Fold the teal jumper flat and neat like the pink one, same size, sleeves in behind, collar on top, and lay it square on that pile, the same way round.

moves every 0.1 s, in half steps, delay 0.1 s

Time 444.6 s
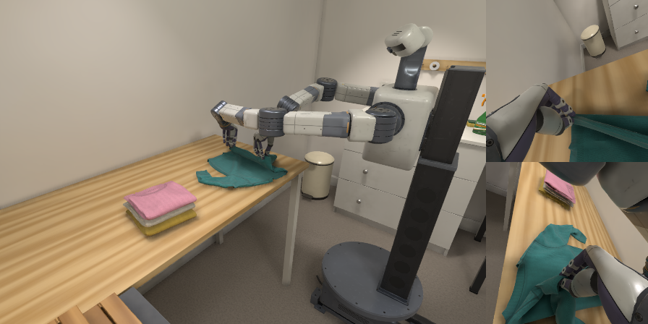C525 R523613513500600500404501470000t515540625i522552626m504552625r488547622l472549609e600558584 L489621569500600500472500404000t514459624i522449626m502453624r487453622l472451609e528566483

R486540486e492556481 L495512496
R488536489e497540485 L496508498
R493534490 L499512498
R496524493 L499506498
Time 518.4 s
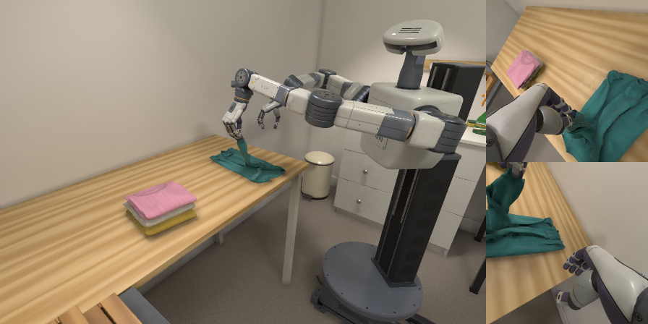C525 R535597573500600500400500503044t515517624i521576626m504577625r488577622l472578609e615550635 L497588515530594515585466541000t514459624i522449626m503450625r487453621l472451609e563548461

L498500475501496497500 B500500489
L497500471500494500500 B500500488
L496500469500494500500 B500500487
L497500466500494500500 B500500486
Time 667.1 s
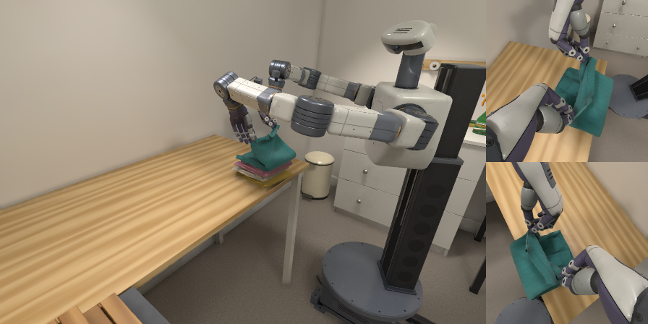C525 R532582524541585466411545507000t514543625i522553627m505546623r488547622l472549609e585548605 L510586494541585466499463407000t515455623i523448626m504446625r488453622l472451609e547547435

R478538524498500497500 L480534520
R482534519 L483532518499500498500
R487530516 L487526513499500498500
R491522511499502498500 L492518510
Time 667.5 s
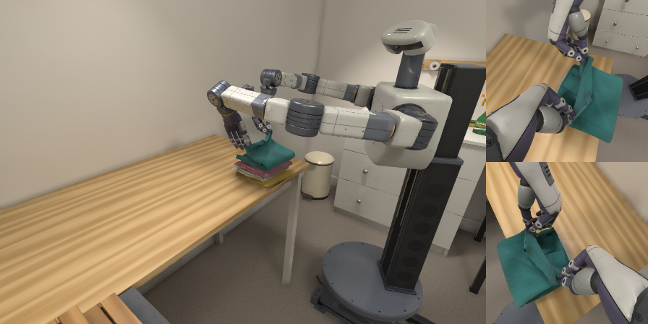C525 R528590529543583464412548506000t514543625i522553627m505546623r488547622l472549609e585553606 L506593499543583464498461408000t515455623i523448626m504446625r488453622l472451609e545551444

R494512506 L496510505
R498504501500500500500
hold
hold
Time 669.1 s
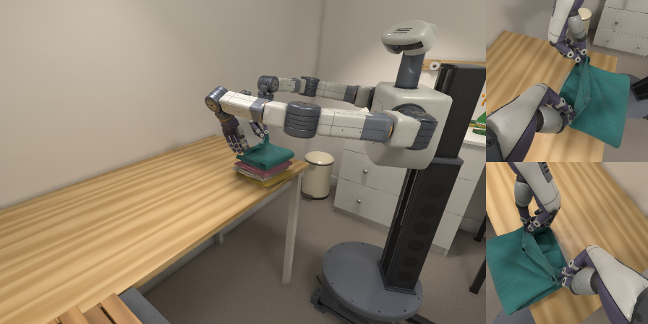C525 R526597531543583464413548506000t514543625i522553627m505546623r488547622l472549609e586556607 L505598500543583464498461408000t515455623i523448626m504446625r488453622l472451609e545553447

R494522506 L496516505
R496520505 L496514505
R496518505 L496514505
R496516505 L496512505
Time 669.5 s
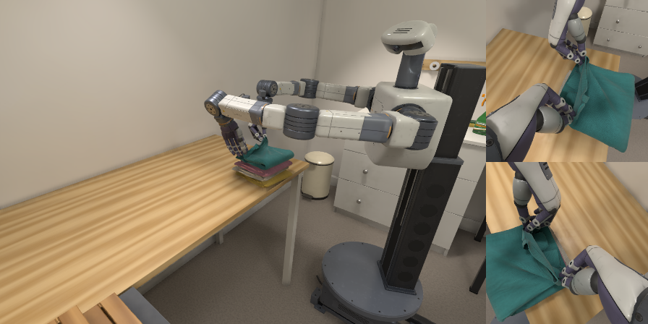C525 R525601533543583464413548506000t514543625i522553627m505546623r488547622l472549609e586559607 L504601502543583464498461408000t515455623i523448626m504446625r488453622l472451609e545555449

R496512505 L498510504
R497508502
hold
L499500498
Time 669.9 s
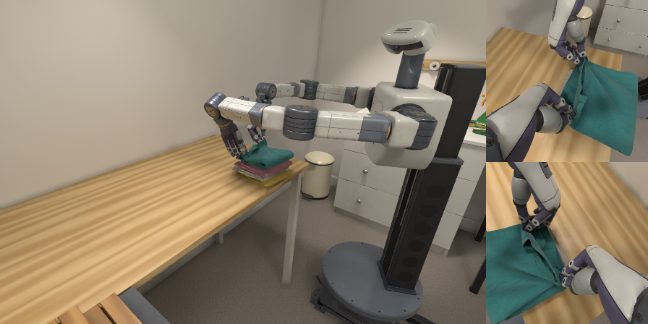C525 R524603533543583464413548506000t514543625i522553627m505546623r488547622l472549609e586559607 L504603502543583464498461408000t515455623i523448626m504446625r488453622l472451609e545556450

hold
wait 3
R500500500500498500500
hold
hold
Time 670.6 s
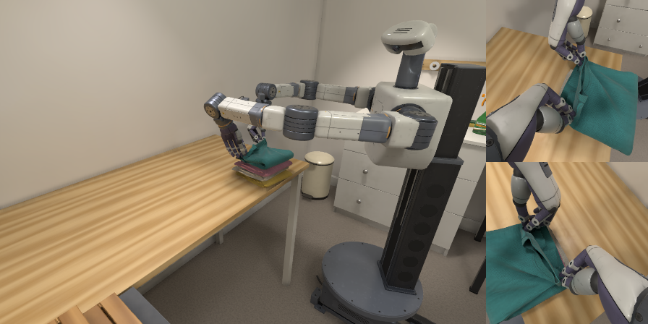C525 R524603533543583464412548505000t514543625i522553627m505546623r488547622l472549609e586560607 L503603502543583464498461408000t515455623i523448626m504446625r488453622l472451609e545556450

Rt505533483i497478490m500496498r500501500l500501500 Lt504471484i497520491m501509495r500499500l500499500
Rt503516492i499490495m499504500r499507500l499506501 Lt503487493i498508496m501501497r499493500l499494501
Rt501494499i499507500m499512502r499514500l499514501 Lt501508500i499493499m500492500r500488501l499485501
Rt500484501i499512500m499517503r500516500l499515500 Lt502517502i500493499m500490500r500486500l500484500
Rt501483501i498514500m500513503l501512500 Lt502519502i499487499m500491500r501492499l501490500
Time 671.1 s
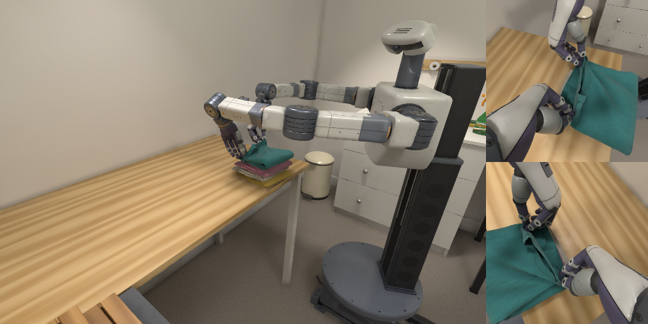C525 R524603533543583464412548505000t514541623i522557626m504554624r487557622l471559610e586560607 L503603502543583464498461408000t514457623i521444626m504441625r487444622l471441610e545556450

Ri499508499m500508501r501507500l501506499 Lm500495500r500493499l501494499
Rt500497500i500501499r500503500 Lt500504500i500495500m500499500
Ri500498499
Rt500501500
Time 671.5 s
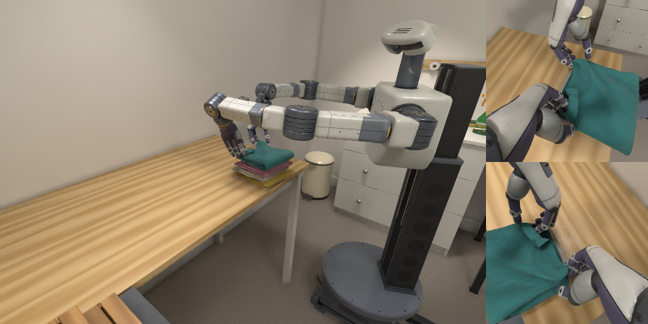C525 R524604533543583464412548505023t515527625i521566626m504565626r487566622l472567609e586560607 L503603502543583464498461408023t515473624i521434625m504434625r487435621l472432609e545556450

Lt500499500
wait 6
R496498505501500502500 L496498505501500502500
R491494508502500503500 L489494509503500505500
R487490513504502507500 L484490513504500507500
R486486514506502508500 L483486514507500507500
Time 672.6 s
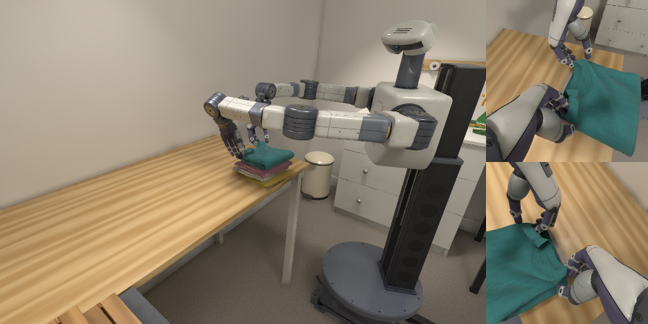C525 R523603535542584465412546506022t515528625i521565625m504565626r487566622l472567609e586559607 L502602503541584465499462408022t515472624i521435625m504435625r487435621l472432609e545555452

R487482516508500509500 L483484514508500509500e505484504
R488480518509500511500 L483480511511500512500
R491476518511500512500 L483476507511500512500
R493472519512500514500 L481472503511500512500
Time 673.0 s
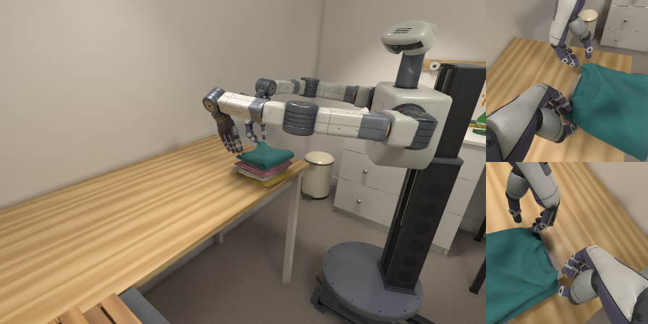C525 R520599538535589470408539509022t515528625i521565625m504565626r487566622l472567609e587555608 L498598506535589471501468405022t515472624i521435625m504435625r487435621l472432609e545552452

R497470517512500514500 L481470500512500514500
R500470514512500514500 L485470496512500514500
R502470511511500512500 L487470492512500514500
R506470508511500512500 L490470492511500512500
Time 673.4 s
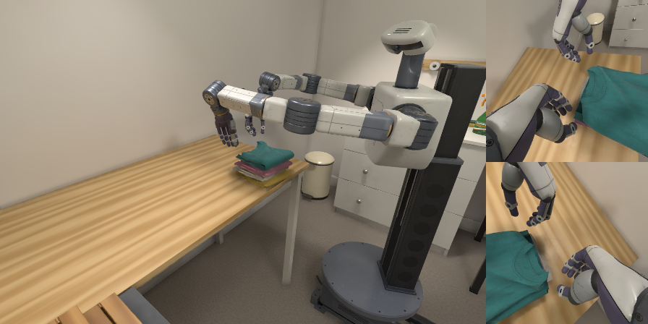C525 R519593542526594478405529512022t515528625i521565625m504565626r487566622l472567609e588550610 L494592506526594478504476403022t515472624i521435625m504435625r487435621l472432609e545549446

R507470510511500512500 L492470491511500512500
R507470510511500512500 L492468491511500512500
R507470507509500511500e511472505 L492470491509500511500
R506474506508500509500 L494474492508500509500
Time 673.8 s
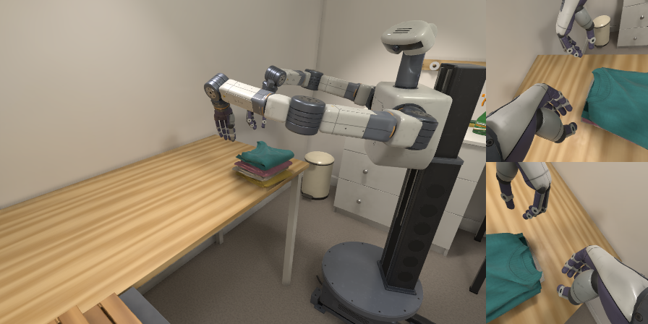C525 R520586545517598485403519514022t515528625i521565625m504565626r487566622l472567609e591545611 L492585505517598486506484401022t515472624i521435625m504435625r487435621l472432609e546547439

R506478506507500507500 L496478493507500507500
R505484504506500506500 L497484495506500506500
R501492502 L498492497502500503500
hold
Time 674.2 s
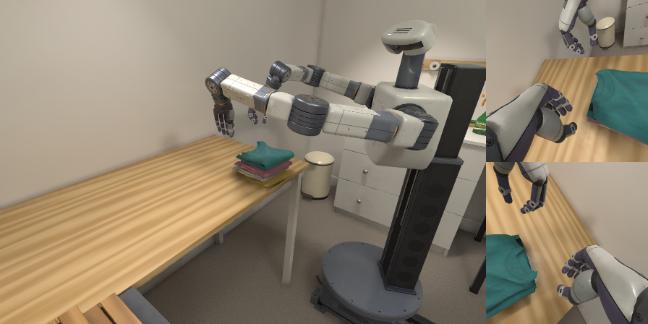C525 R521582546512599490402513515022t515528625i521565625m504565626r487566622l472567609e592543612 L491581503512599490506490401022t515472624i521435625m504435625r487435621l472432609e547546436

hold
hold
Lt504498500i500495501m500499500
Lt527486497i501477501m500487504r500494502l500499500
